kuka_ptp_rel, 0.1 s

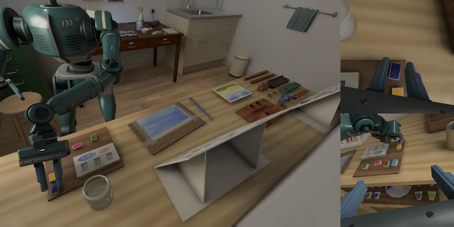R joints 7 32 -6 139 -134 65 10, 441 -141 142, 73 57 -38, 56 -82 -14, 110. L joints 74 4 -77 50 -145 63 60, 718 52 41, 68 7 -73, 11 -99 1, 28. Torso joints 312. Base. Camera 1005 303 531, -72 23 -65, 24 97 7

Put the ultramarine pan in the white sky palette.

L: PTP_REL {A1 -0.28, A2 -0.13, A3 -0.10, A4 -0.39, A5 -0.18, A6 -0.44, A7 0.06}
